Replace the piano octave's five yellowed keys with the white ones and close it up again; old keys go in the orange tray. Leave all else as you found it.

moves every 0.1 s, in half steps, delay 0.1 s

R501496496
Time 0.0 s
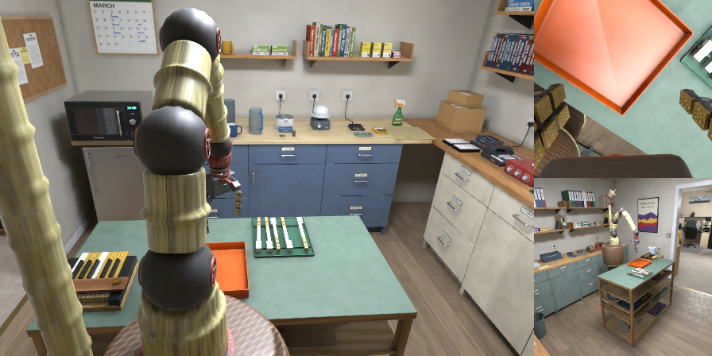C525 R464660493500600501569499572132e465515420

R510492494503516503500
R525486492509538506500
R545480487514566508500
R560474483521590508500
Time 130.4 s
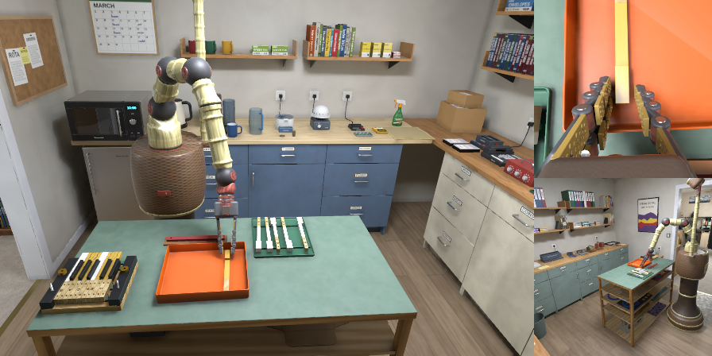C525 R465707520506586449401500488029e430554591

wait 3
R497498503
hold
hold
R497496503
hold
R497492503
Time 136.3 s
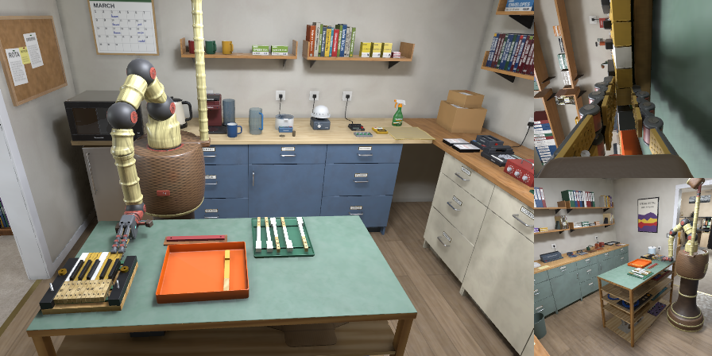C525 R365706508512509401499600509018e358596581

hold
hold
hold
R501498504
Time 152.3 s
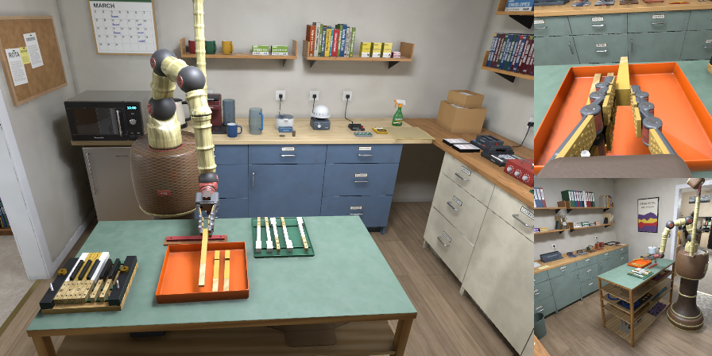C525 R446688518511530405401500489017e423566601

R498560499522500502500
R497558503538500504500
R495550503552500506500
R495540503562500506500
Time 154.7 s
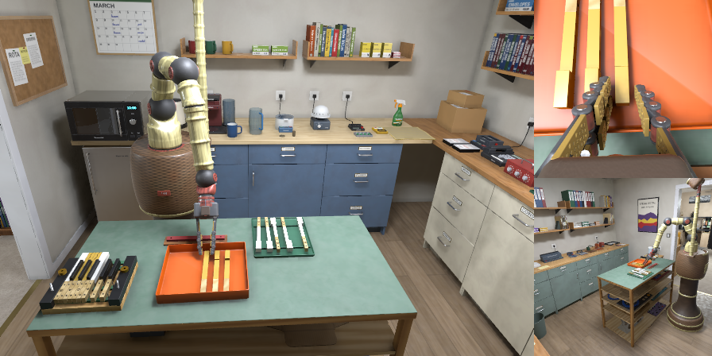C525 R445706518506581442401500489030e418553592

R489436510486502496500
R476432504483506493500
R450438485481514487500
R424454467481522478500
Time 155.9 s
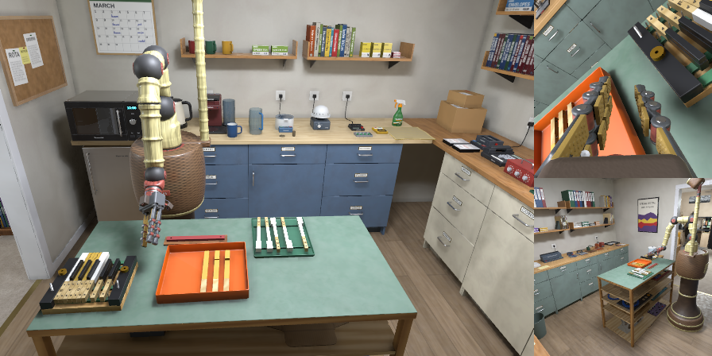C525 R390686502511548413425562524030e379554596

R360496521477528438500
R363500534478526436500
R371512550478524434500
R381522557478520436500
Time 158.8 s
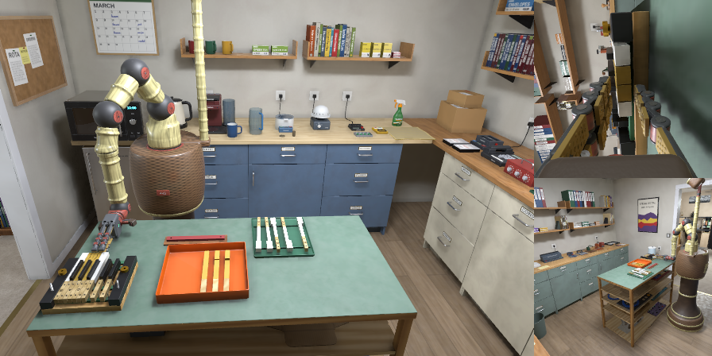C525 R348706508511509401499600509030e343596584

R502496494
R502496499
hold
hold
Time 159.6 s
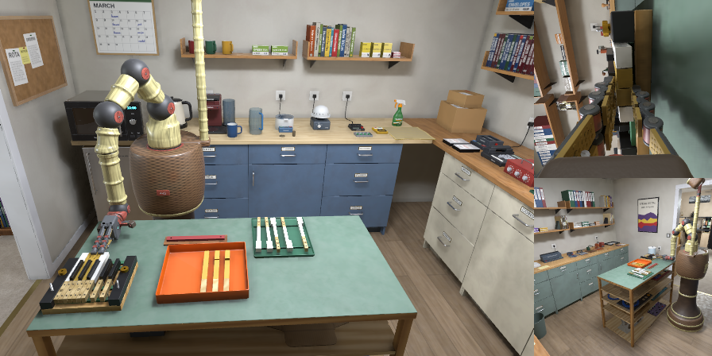C525 R348706506511508401499600508018e343596584

R501498502502500501500
R501498502502500501500
R499494502498500499500
R500488500494500500500
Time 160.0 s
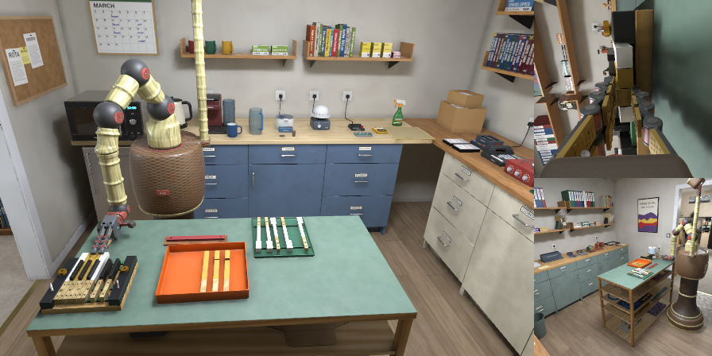C525 R348706506511508401499600508017e343597584

R500480500492500500490
R502470501490500499500
R501458502
R504450501496500501500
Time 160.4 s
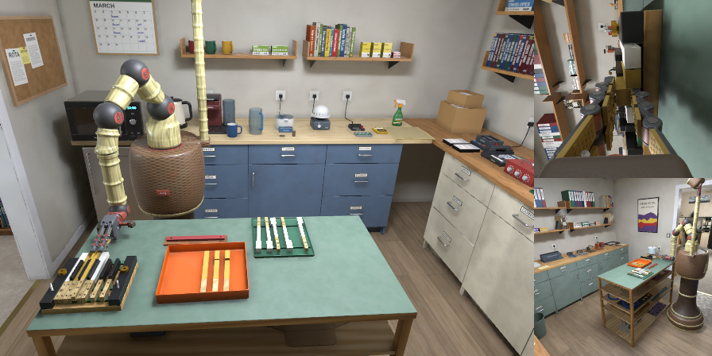C525 R348702506511502401500600502017e343596585

R513440497497500505500
R529438493497498512500
R558444484499494527500
R589454476499492541500
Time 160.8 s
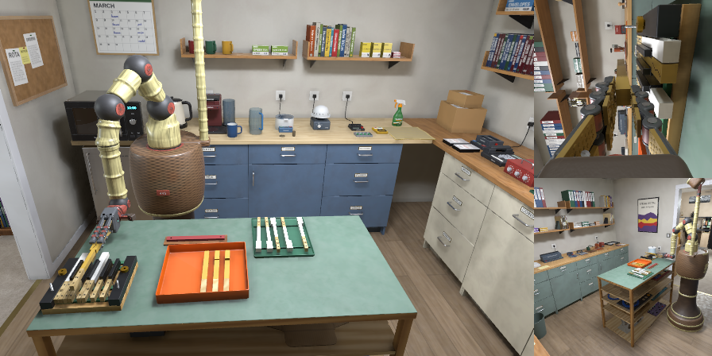C525 R351691505512502401494600501017e348585585

R621468474500490554500
R638478479502490561500
R646484487503488567500
R646484498502488569500
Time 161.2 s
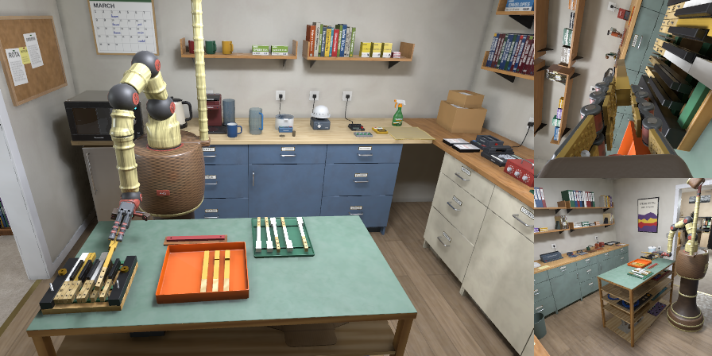C525 R376685500516509402456590501017e369575585

R644488510502488571500
R643490522502486571500
R640492533501486573500
R635494546503486573500
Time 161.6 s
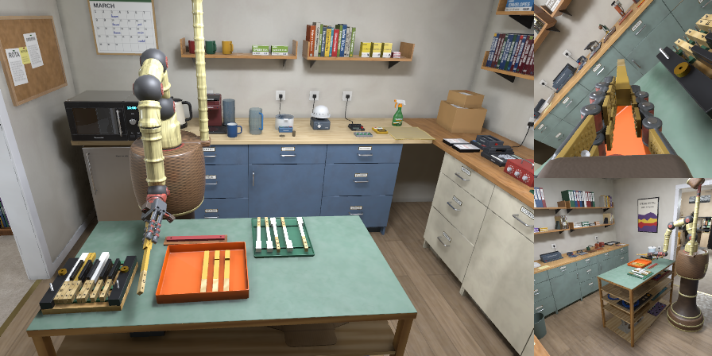C525 R406684502516519403418558497017e393568590

R624496556503488573500
R608496560503488567500
R581500553501490552500
R554502539500492537500
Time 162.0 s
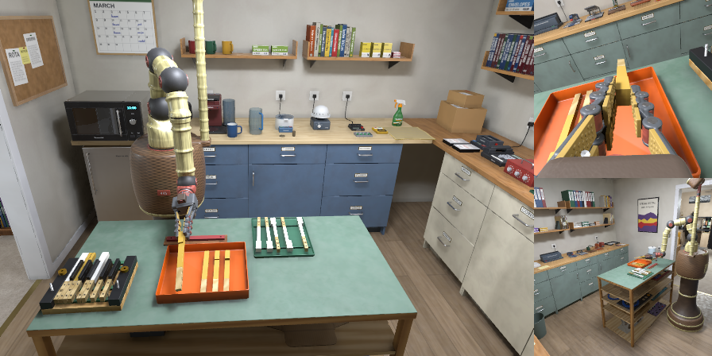C525 R431683513512528405401512491017e412562599

R523502521501496521500
R507498506500498506500
hold
hold
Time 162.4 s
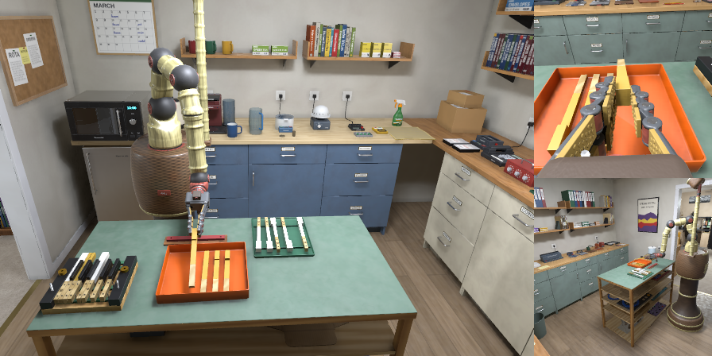C525 R436685517511530405401500489017e415562600

hold
hold
R497496503
hold
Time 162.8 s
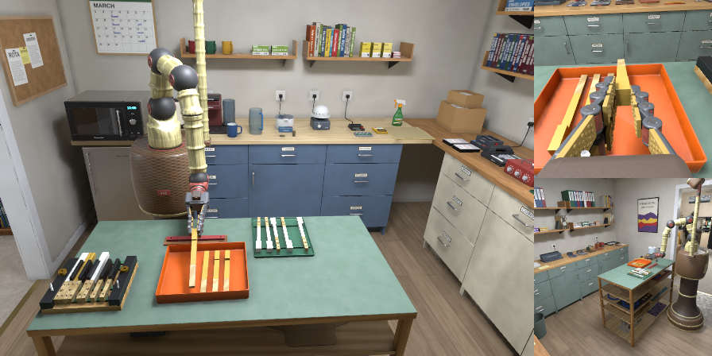C525 R436684517511530405401500489017e415562600

R495494503
hold
hold
hold
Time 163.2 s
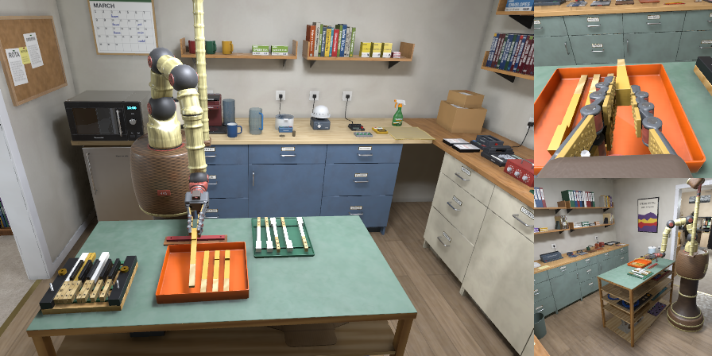C525 R436684517511530405401500489017e415562600

R498516501
R498534501502500501500
R497554503510500501500
R498560501522502502500
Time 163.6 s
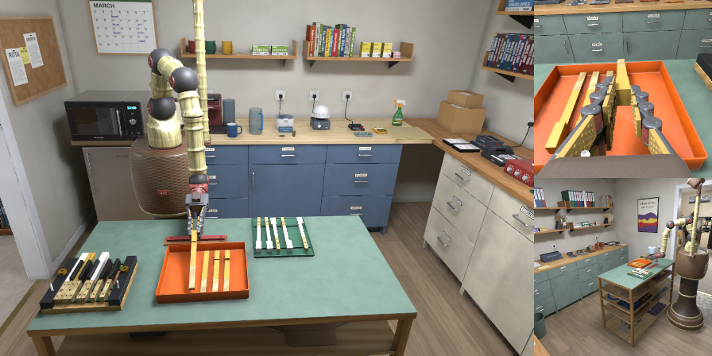C525 R436689517511531405401500489017e416566598

R495558503538502504500
R495552505552500506500
R497542503564500507500
R498534501566500507500
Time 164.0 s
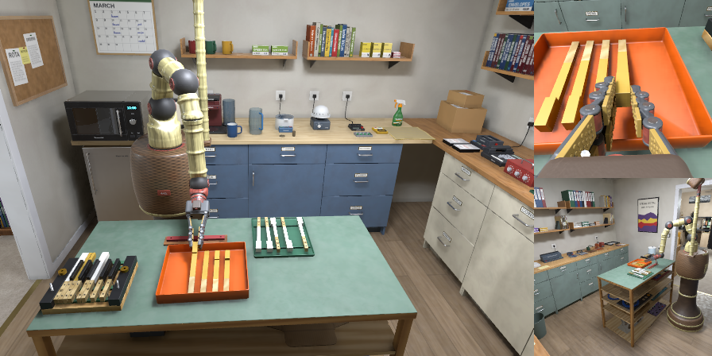C525 R436701517509555417401500489017e414561595

R498524499559500505500
R499518502547500504512
R499508502527500501500
R499500504512500501500
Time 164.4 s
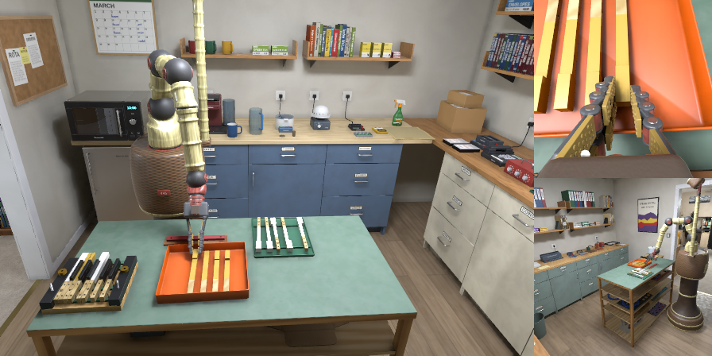C525 R436707516506580440401500489017e412554591

hold
R498494501
hold
hold
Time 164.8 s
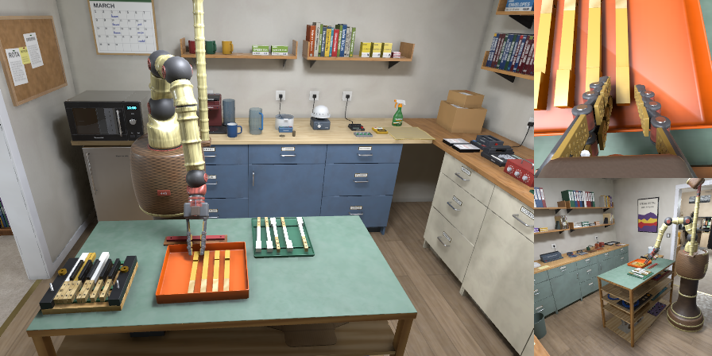C525 R436707517506582443401499489030e412553590

hold
hold
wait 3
R495496503
hold
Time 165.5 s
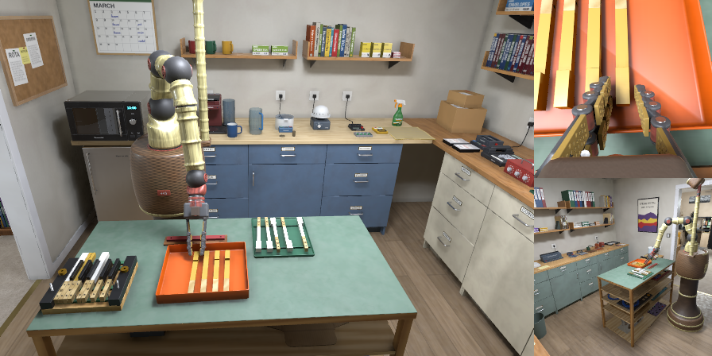C525 R436707517506582443401499489030e412553590

hold
hold
R498478506496500499500
R498458508490500497500
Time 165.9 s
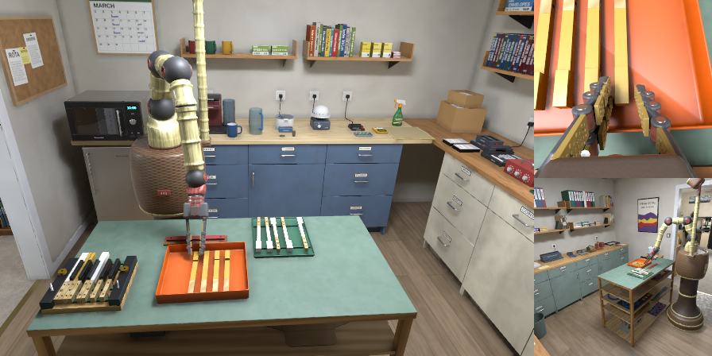C525 R435707517506582443401499489030e412553591

R492438508486502496500
R478434506483506493500
R454438488481512487500
R429450471481520478500
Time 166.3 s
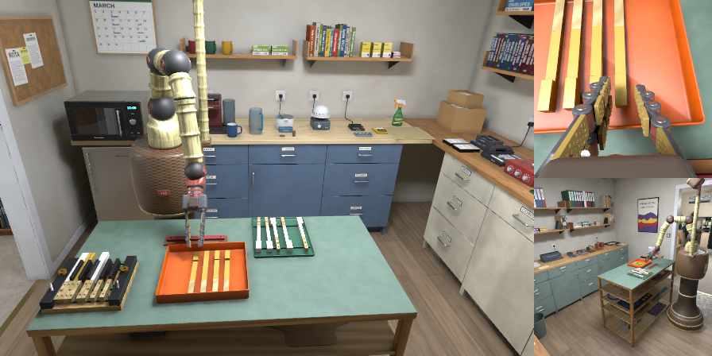C525 R433695518507575435400502492030e407546598

R401464453482528468500
R383476448481532462500
R370482453480534457500
R368482460481534456500
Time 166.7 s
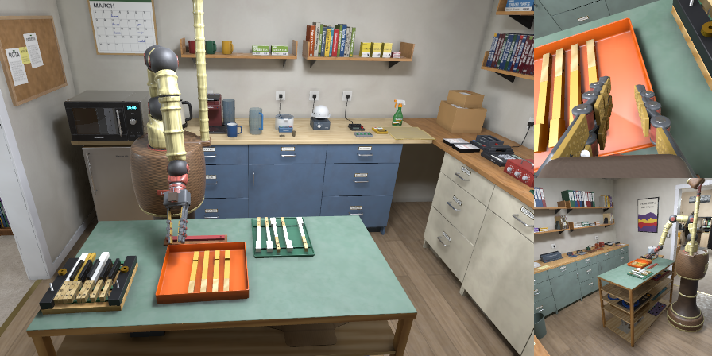C525 R413689508510564424404525509030e391548597

R365482472480534451500
R364484482479534449500
R362488496478534444500
R362492506478532442500
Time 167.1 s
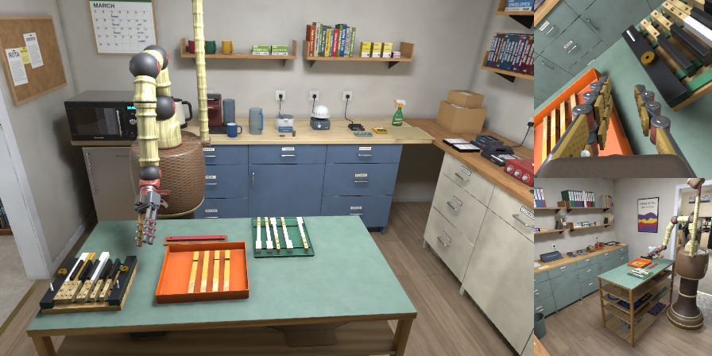C525 R385686503511549414423559524030e374554595

R363498523477528438500
R366502537476526436500
R375514549478522434500
R388526555479520439500
